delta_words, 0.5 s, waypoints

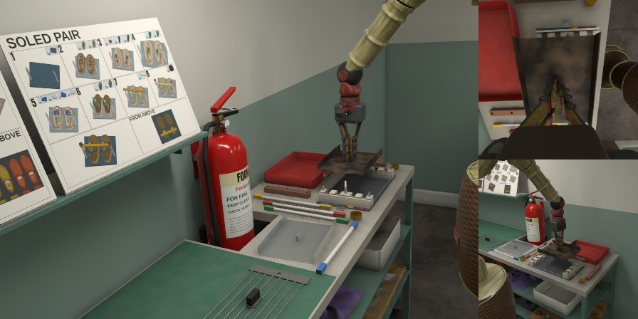R 332 525 1501, -1 100 0, 85 1 -52, 5. Base. Camera 645, -3 32 95, 100 9 0

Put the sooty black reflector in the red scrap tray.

R left 124 down 33 away 149 tipaway 0 close 5 B500500500
